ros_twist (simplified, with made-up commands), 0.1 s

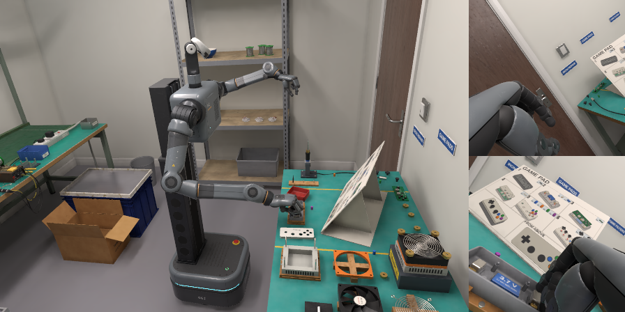R 569 -333 42, 51 7 -86, 86 1 51, 0, tips 23 43 81, 23 47 124, 6 44 75, -13 40 67. L 498 422 355, 37 -22 -90, -86 27 -42, 7, tips 16 -29 124, 25 -63 125, 6 -44 75, -13 -40 67. Base. Camera 645 -1534 910, -24 87 -44, 97 23 -8

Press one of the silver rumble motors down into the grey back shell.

right_twist: {linear: {x: -0.013, y: -0.001, z: -0.014}, angular: {x: 0.00, y: 0.00, z: 0.00}}
right_gripper: {position: 0.000}
right_thumb: {thumb_x: 0.000, thumb_y: 0.000, thumb_z: 0.000}
right_index: {index_x: 0.000, index_y: 0.000, index_z: 0.000}
right_middle: {middle_x: 0.000, middle_y: 0.000, middle_z: 0.000}
right_ring: {ring_x: 0.000, ring_y: 0.000, ring_z: 0.000}
left_twist: {linear: {x: 0.002, y: -0.009, z: 0.003}, angular: {x: 0.00, y: 0.00, z: 0.00}}
left_gripper: {position: 0.007}
left_thumb: {thumb_x: 0.000, thumb_y: 0.000, thumb_z: 0.000}
left_index: {index_x: 0.000, index_y: 0.000, index_z: 0.000}
left_middle: {middle_x: 0.000, middle_y: 0.000, middle_z: 0.000}
left_ring: {ring_x: 0.000, ring_y: 0.000, ring_z: 0.000}
cmd_vel: {linear: {x: 0.000, y: 0.000}, angular: {z: 0.00}}
